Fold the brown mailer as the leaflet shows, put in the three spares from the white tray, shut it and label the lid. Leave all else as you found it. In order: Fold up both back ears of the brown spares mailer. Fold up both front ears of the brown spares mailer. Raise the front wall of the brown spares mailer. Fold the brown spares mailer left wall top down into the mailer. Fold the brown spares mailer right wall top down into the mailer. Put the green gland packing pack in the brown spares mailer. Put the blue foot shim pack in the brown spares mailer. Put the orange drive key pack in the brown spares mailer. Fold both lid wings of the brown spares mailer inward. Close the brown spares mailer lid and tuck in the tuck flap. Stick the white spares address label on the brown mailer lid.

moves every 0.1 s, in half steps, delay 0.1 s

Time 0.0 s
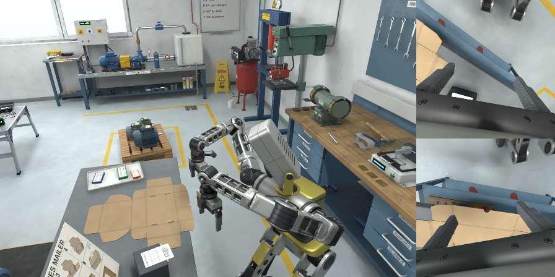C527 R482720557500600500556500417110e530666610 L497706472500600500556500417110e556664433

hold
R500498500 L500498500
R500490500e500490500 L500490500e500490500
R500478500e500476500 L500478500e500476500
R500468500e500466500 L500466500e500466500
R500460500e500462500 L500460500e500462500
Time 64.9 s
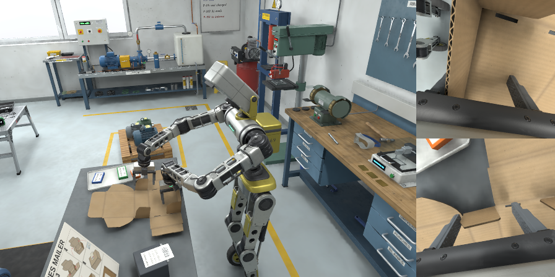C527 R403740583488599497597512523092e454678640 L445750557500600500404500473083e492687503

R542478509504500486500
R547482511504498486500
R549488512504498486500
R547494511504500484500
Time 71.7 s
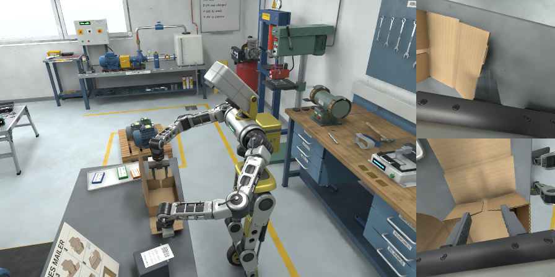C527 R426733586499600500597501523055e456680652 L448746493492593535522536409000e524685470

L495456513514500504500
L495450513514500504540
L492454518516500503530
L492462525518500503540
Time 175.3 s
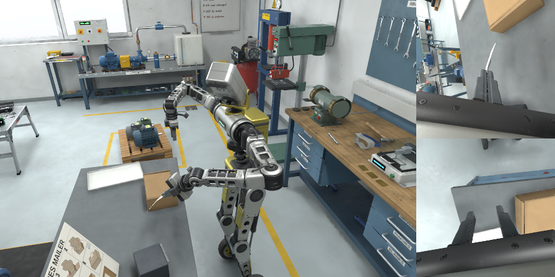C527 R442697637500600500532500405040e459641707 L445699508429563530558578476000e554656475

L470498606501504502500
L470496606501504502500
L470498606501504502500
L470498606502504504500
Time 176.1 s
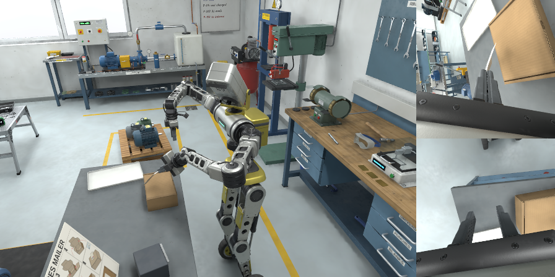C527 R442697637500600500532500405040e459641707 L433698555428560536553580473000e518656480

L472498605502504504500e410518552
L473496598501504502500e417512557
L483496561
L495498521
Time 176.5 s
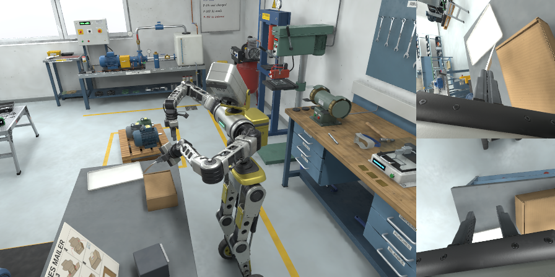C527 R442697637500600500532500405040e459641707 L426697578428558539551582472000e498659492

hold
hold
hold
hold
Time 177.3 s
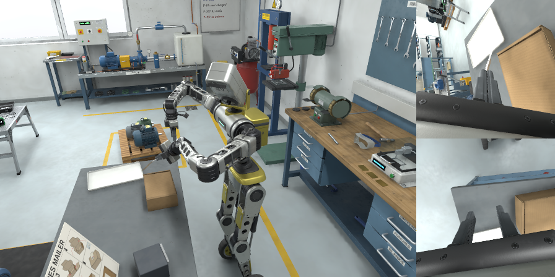C527 R442697637500600500532500405040e459641707 L426697580428558539550582472000e496659494

E382500
E377500
E389500
E418500
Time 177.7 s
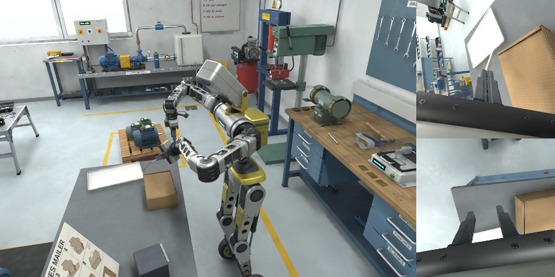C527 R442697637500600500532500405040e459641707 L426697580428558539550582472000e496659494

L500500500502500501500
hold
hold
hold
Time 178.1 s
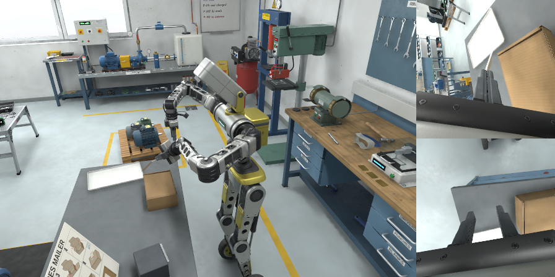C527 R442697637500600500532500405040e459641707 L426697580428557540550582473000e496660493

hold
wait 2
R463514476502502494476 L503522497
R427528452504502489500 L508542494
R413536442504502487500 L511552491
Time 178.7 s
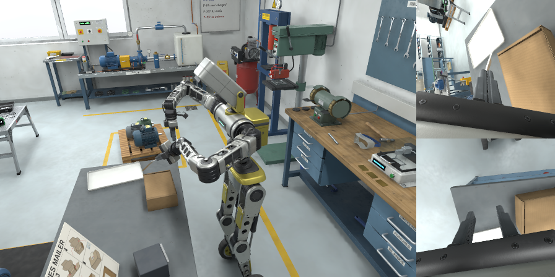C527 R439698636501600500532500405032e456641705 L426699580428557539550582472000e496661493

R413534442504504489500e445496414 L515550492e514528494
R415532444504504489500 L521546492e518528491
R415532442504502489500 L523544488e527542487
R418534439503502490500 L523546486e533552489
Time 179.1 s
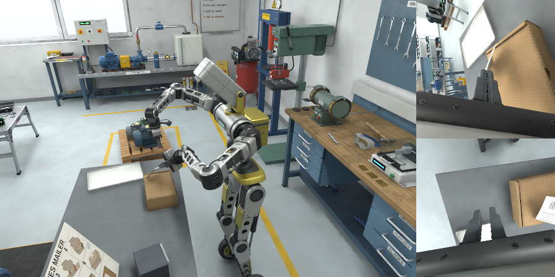C527 R420705623512599503529500404016e444640686 L429709578428557540550582472000e499668492

R427536433503502490500 L523546486e530542492
R456538419502502492500 L520546489
R490540405 L518548491
R514538400 L516550490
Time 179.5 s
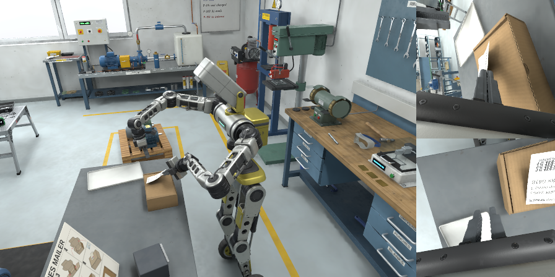C527 R405713608520598505528500404016e436646663 L434719576428557539550582472000e506677490

R529536400 L515546492
R533534401e507518416 L510528495
R534538406500500500500
R529552421
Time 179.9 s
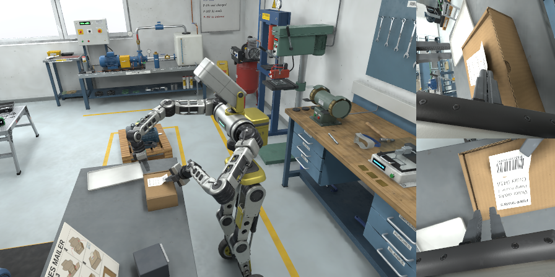C527 R410721587520598506528500404016e436652644 L437727574427556540549583473000e510683489

R520564441
R510542468
R504514489
hold
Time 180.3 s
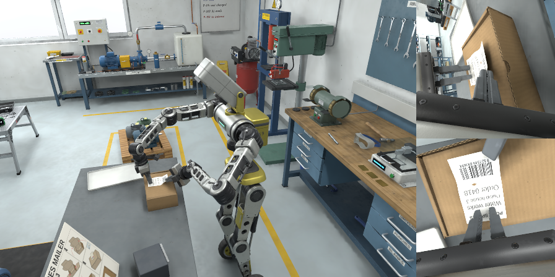C527 R415731574520598506528500404015e439659631 L437728574427556540549583473000e510684489

hold
L497502501499502496518
L495498503
L493496502
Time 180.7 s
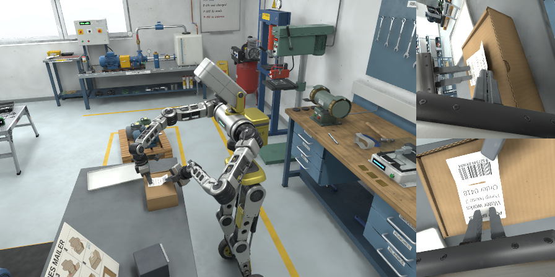C527 R415731574520598506528500404015e439659631 L437728574428557540550582472011e510683489

L498494499
L524474484
L550450467
L550434455
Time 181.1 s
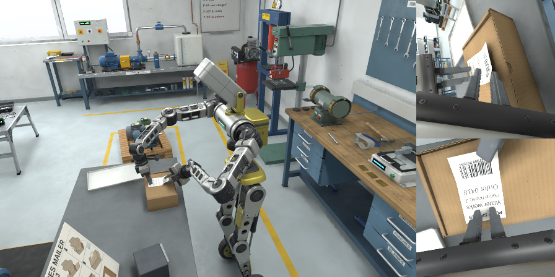C527 R415731573521598505528499404015e439659631 L438725573428557539550582472018e511681488

L527430441
L509430438
L502434440
L497458461
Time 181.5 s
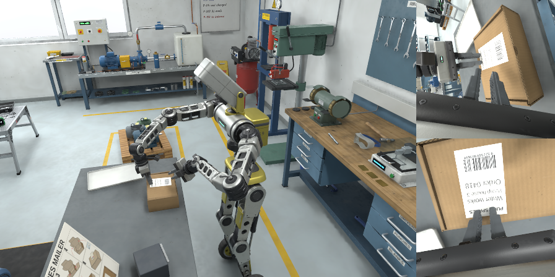C527 R415731573520598505528499404016e439659631 L445711561429557540550582472018e523669479

hold
hold
hold
hold
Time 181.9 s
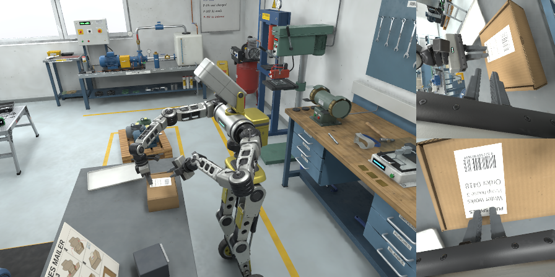C527 R415731573520598505528499404016e439659631 L445706556429557540550582472018e528665477

hold
hold
L498502499
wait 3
R517490512 L491482481500500500540
R536476518 L487464462500500500540e521462494
R541492515 L486454456500498500540
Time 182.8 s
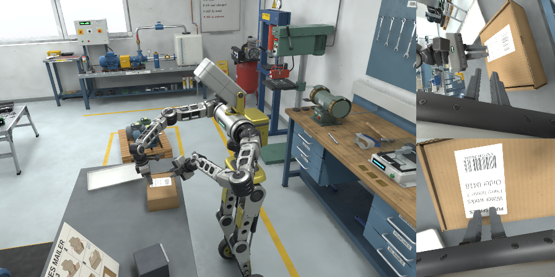C527 R417731574520598506528500404016e438658633 L444704555429558540550582472019e528663477

R536522511 L486456456
R521526507 L485458453
R510506503 L484460457
R525488508e498484514 L491476474
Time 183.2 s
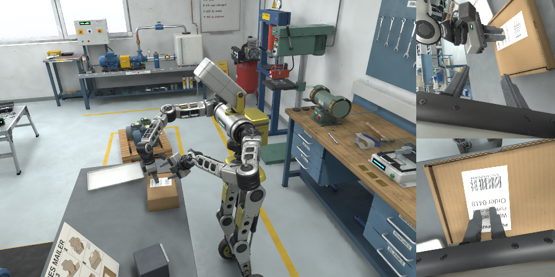C527 R423731576519598505528500404016e437657638 L441695545428558539551582473059e534656476

R540476512e495472522 L496492492
R540494514
R536524511
R521526507
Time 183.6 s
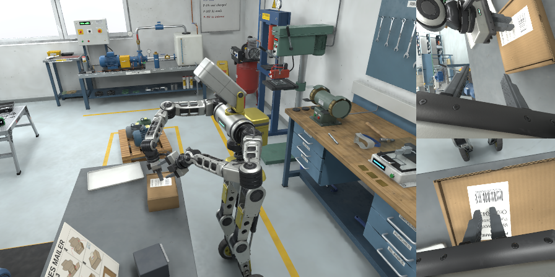C527 R430729578520598506528500404016e436653642 L440691542428557540550582473059e536654475

R506504502
R503470503
R500432506501500498540
R494416525500500500540e499450535
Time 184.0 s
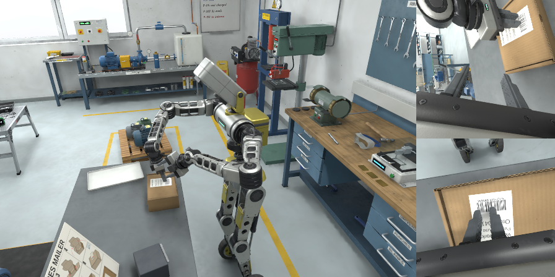C527 R433729579520598506528500404016e436653643 L440692542428558539551582473059e536654475

R491428548500500500533e500450552
R488440565
R487448576 L500500500
R486452577
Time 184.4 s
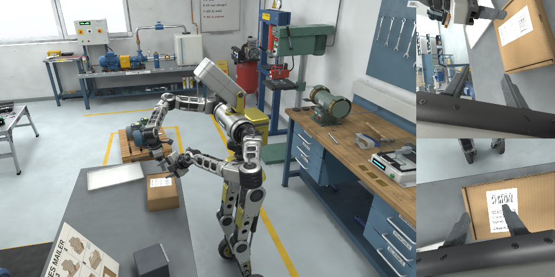C527 R432713588520598506528500404060e436643654 L440692542428558540551582473059e536654475

R488452578
R488452578
R488456572
R492474546e513486538
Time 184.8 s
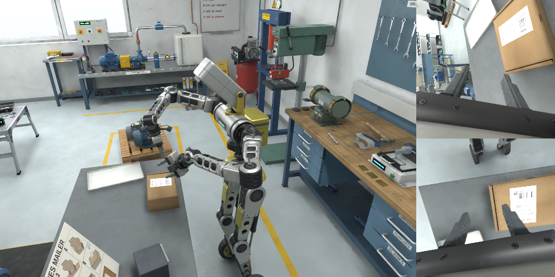C527 R429703606520598505528500404060e439639671 L440691542428557539550582473059e536654475

hold
R500500500
hold
R500504494500500500460
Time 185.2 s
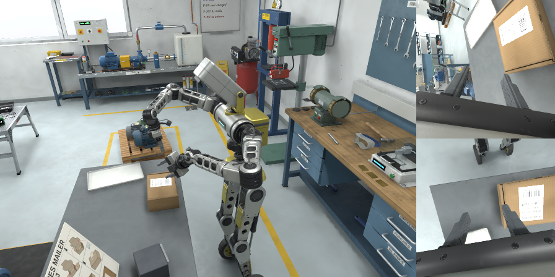C527 R428699611520598506528500404060e440637676 L440691542428557539551582473059e536654475

R500524460500502500460
R501546423500504500467
R503556404502506501500
R503556403e485528405
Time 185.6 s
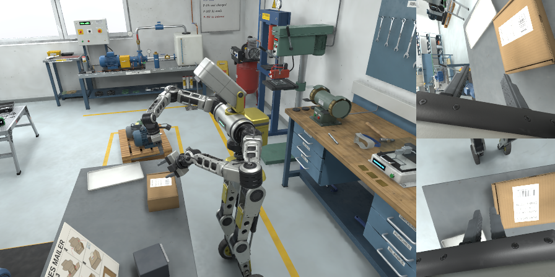C527 R428704603520598506526500404016e438639668 L440691542428558539551582472059e536654475

R503556404498504499500e492530403
R501560408497506501500e499532408
R502574427
R503584451499502502500
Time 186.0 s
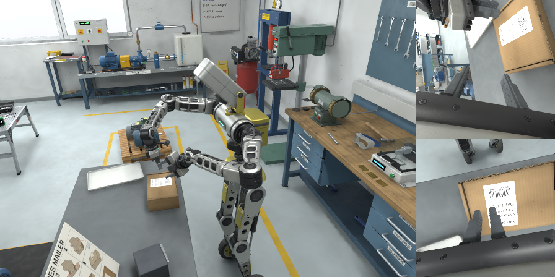C527 R428717582521598505523500403016e436646647 L440691542428558539551582473059e536654475

R501572477
R500548494
R500524500
R504504501
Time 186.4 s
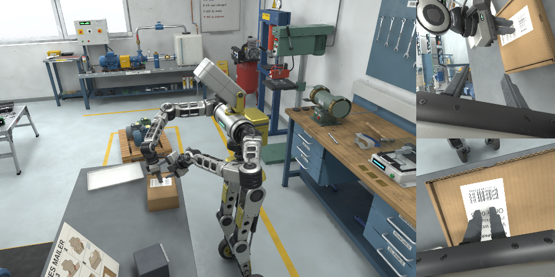C527 R429731576520598505522500402016e436655639 L440691542428558539551582472059e536654475

R521488507
R539474510
R541492511
R537524509e498504506
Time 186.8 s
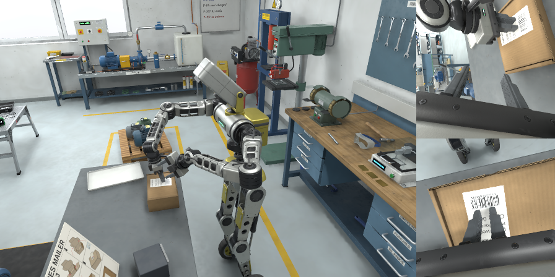C527 R433729577520598505522500403016e436653641 L440692542428558539551582473059e536655475

R524528505e500504500
hold
R504506501501500498500
hold
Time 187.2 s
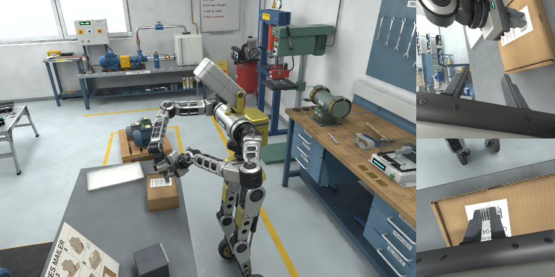C527 R438731578519598504522500402015e436653643 L440692542428558539551582473059e536654475

hold
R503466503
R501428509501500498540
R489416528500498500540
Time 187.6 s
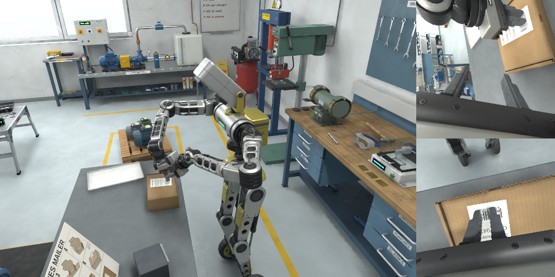C527 R438727578520598505522500402016e436652643 L440691542428558539551582473059e536654475

R484428552501496498537
R477440568e502462568
R476448578500496500500
R475452580
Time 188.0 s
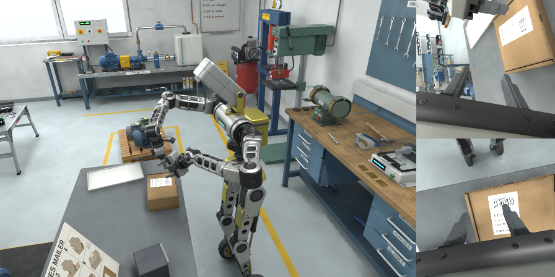C527 R434712590520598505524500403060e436643655 L440691542428557539550582473059e536654475

R476454578501496498500
R476454578501496498500
R477456574502496501500e519480560
R488472546502496501500
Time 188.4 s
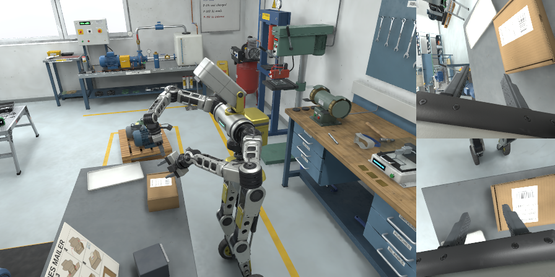C527 R429701607520598505527499404060e439639671 L440691542428558539551582473059e536654475

R497490516
hold
hold
hold
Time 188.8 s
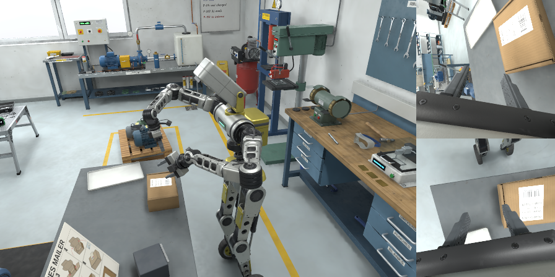C527 R428699611520598506528500404060e441637676 L440691542428558539551582473059e536654475

hold
hold
hold
hold
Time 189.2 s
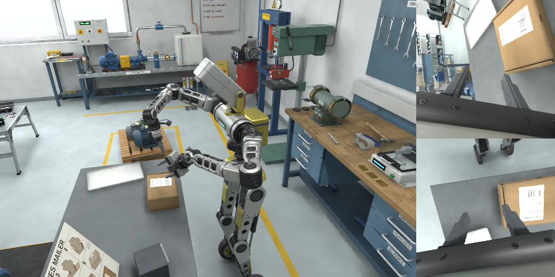C527 R428699611520598506528500404060e440637676 L440691542428558539551582473059e536654475

hold
hold
hold
hold
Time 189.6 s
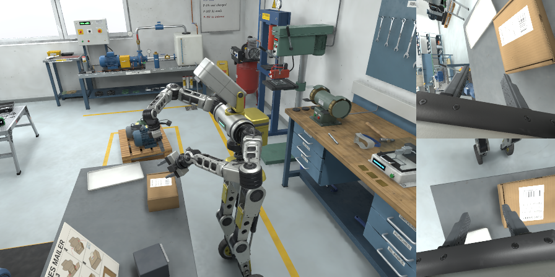C527 R428699611520598506528500404060e440637676 L440691542428558539551582473059e536654475

done
